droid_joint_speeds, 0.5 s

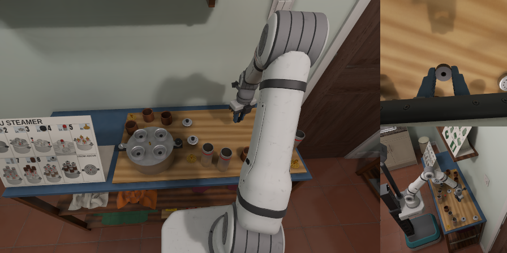R joints 16 36 106 -1 38 -35, 563 -150 110, 0 -1 -100, 33 -94 1, 26. Torso joints 506. Base. Camera 1 142 753, 64 -6 -77, -10 -100 0

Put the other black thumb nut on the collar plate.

[-0.45, -0.20, 0.24, -0.01, -0.03, 0.00, 0.88, 0.000, 0.000, 0.000, 0.000]
